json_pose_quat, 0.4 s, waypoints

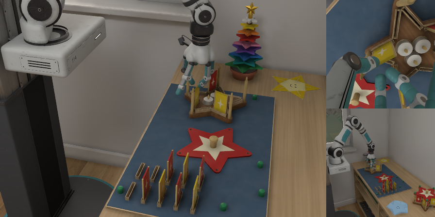R 506 177 894, -2 1 -100, 100 -7 -2, 17, tips 0 -16 146, 113 -37 129, 9 13 147, -10 13 147, -111 -36 131. Base. Camera 691 -1012 1561, -21 81 -54, 97 25 0
{"arm": {"position": [0.506, 0.177, 0.894], "rotation": [0.011, -0.731, -0.682, 0.005], "gripper": 0.017, "thumb": [0.000, -0.016, 0.146], "index": [0.113, -0.037, 0.129], "middle": [0.009, 0.013, 0.147], "ring": [-0.010, 0.013, 0.147], "little": [-0.111, -0.036, 0.131]}, "base": [0.000, 0.000, 0.000]}

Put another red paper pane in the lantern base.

{"arm": {"position": [0.488, 0.029, 0.918], "rotation": [0.007, -0.725, -0.689, 0.002], "little": [-0.113, -0.036, 0.129]}}
